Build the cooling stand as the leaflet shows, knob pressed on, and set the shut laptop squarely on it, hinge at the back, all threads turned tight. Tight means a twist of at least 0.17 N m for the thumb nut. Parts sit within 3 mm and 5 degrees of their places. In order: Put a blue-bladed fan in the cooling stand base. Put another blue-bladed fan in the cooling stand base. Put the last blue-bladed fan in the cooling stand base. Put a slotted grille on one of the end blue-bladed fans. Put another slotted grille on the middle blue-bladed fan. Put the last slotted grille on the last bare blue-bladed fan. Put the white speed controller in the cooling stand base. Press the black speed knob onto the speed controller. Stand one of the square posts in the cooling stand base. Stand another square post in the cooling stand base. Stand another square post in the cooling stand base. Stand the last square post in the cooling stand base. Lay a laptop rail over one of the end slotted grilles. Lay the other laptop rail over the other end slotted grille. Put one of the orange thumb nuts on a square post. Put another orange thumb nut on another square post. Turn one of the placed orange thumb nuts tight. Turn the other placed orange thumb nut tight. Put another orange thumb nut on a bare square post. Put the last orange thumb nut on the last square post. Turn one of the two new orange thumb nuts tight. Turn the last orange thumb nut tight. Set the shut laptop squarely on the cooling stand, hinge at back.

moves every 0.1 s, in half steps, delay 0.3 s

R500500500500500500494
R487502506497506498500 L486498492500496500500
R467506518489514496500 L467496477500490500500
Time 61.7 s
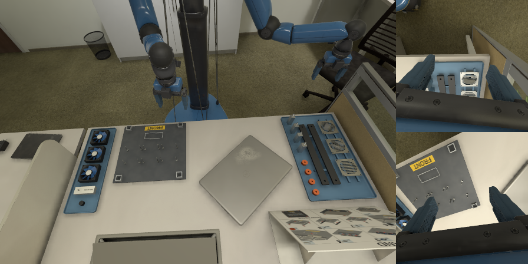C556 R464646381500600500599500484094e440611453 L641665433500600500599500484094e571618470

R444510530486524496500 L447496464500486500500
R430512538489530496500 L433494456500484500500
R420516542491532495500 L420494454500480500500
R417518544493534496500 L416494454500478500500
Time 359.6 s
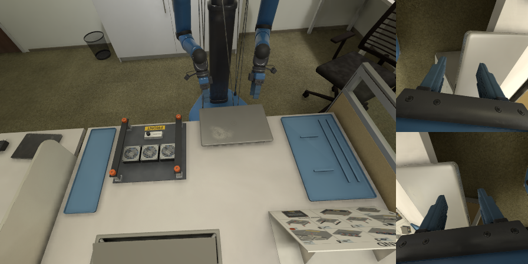C556 R500699437514585450497551586056e466658540 L564699440491586449505449414056e588659546

R516512496463502500500 L482512494462498499500
R518512497463502500500 L481512496462498499500
R518510497463500500500 L481512496464500498500
R518510497464500498500 L481512496466500499500
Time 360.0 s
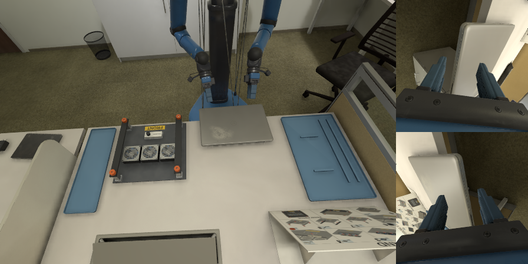C556 R503701436515568428498573569056e457654548 L560701439493568427504427431056e596655554

R518512497466500499500 L480510495466500499500
R520512498465500501500 L480512495464500498500
R520512498463500500500 L480512495464500498500
R521512496463500497500 L480512495464498498500
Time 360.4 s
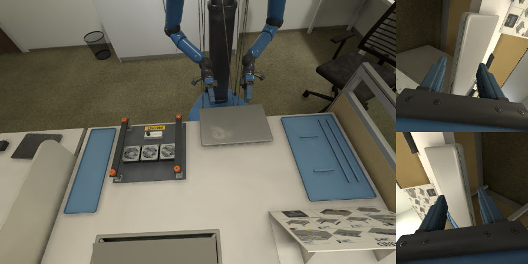C556 R507704436515546413498588547056e449653546 L556704438494546411503411454056e605654552

R521510496463500497500 L478512494464498498500
R522512499463500500500 L477512496462500499500
R522512499466500499500 L477512496464500498500
R514506499478500499500 L483506497478500499500
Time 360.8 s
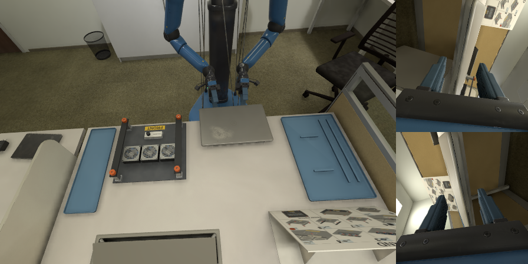C556 R512707435515520403499598520056e448655537 L551707437496521402501402479056e606656543

R505502499 L494502499493500500500
hold
hold
R502498473 L503498471
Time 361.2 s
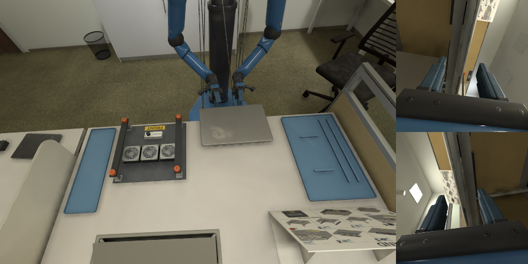C556 R516709435515500401500600500056e455659528 L547709437495500400500400500056e599660534

R504498445 L505498443
R505498436501500498500 L505498436
R504498442 L504500442
R501498459498500499500 L502498457
